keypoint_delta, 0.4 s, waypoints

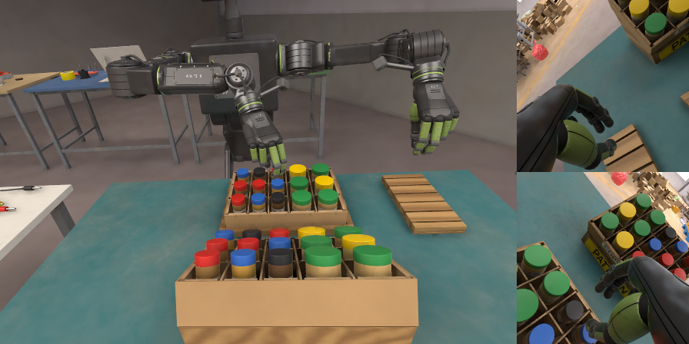R 9 351 602, 3 100 -2, 39 -3 -92, 37, tips 15 21 124, 24 73 125, 6 73 126, -10 42 64, -22 40 58. L 345 312 592, -1 100 0, 5 0 100, 15, tips 15 -32 124, 24 -62 126, 7 -62 125, -10 -41 66, -21 -39 59. Base. Camera 1317, -4 51 86, 100 7 0

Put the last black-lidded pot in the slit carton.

R422453547486498504501501501t500500500r500499502l501500501 L499501500501499497501499506t500500500i500499500m501500499r500500499l501500500 B500500500
